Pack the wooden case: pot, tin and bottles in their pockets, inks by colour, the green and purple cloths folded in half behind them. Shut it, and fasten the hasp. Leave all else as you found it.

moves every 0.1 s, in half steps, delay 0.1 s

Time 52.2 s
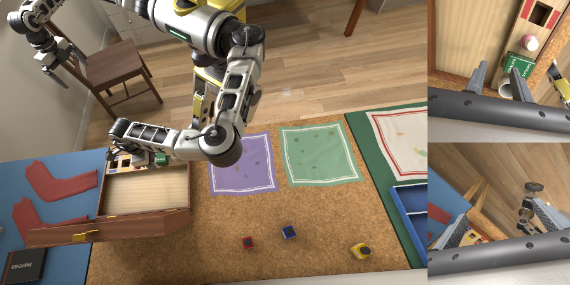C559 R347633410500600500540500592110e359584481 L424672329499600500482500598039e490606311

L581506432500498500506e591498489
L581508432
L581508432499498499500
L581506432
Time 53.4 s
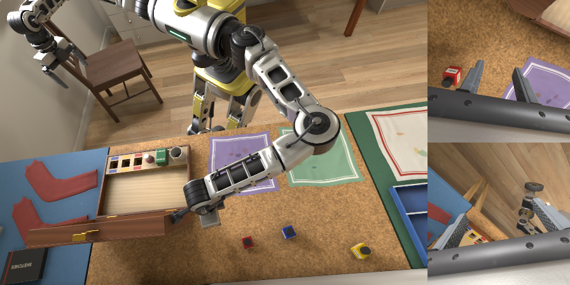C559 R347633410500600500540500592110e359584481 L477676285499600500478499598052e540606314

L580508433
L577506436499498499500
L565504447
L548504460500498500500
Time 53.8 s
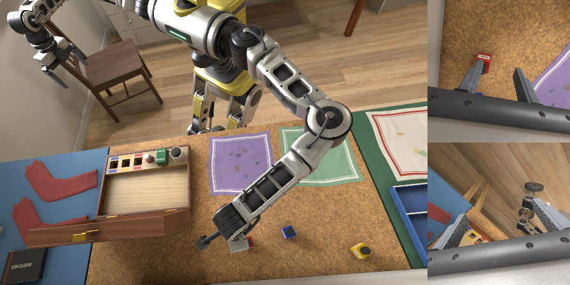C559 R347633410500600500540500592110e359584481 L495678271500600500477500597052e547606318

L529502475500498500503
hold
L501500499
hold
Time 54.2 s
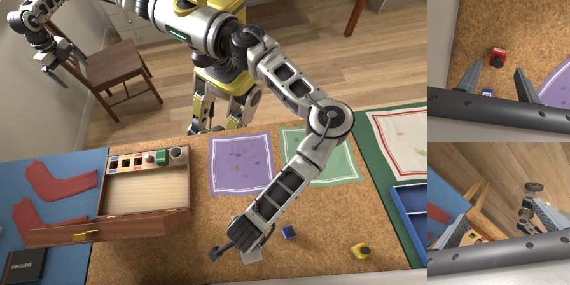C559 R347633410500600500540500592110e359584481 L500678267499600500476499597055e548606318

hold
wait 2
L500516500
L500534500
L500544500500502500500
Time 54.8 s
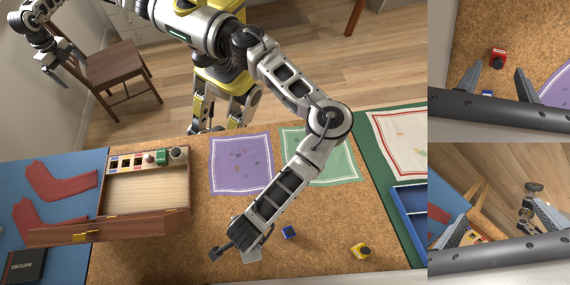C559 R347633410500600500540500592110e359584481 L500680267500600500476500597055e548607318

L499546499e489502494
L500542500e489504494
L499532499
L503520500
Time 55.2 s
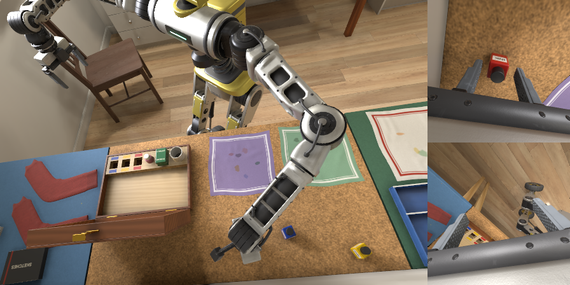C559 R347633410500600500540500592110e359585481 L500690267500600500477500597055e545608317

hold
L500500500
L500500500500500500467
L500500500
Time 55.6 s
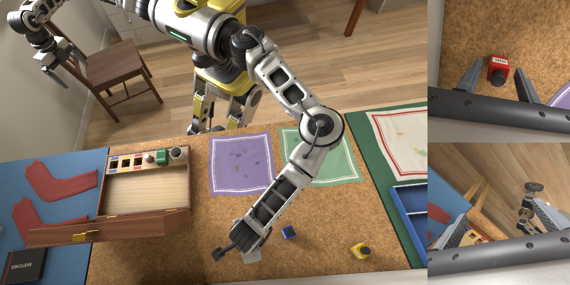C559 R347633410500600500540500592110e359585481 L500691267499600500477500597055e545609317

hold
hold
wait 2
L500478500
L500452500
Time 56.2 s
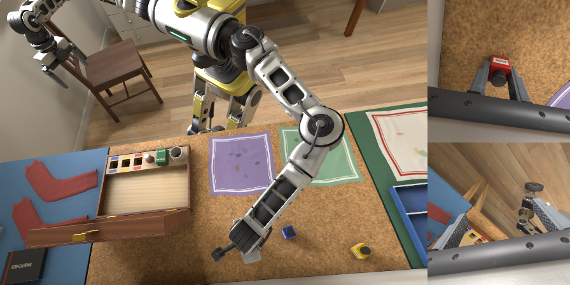C559 R347633410500600500540500592110e359585481 L500691267500600500477500597031e545609317

L496424501500498500500
L488412508500496500500
L465420524500486500500
L441440542501478499500
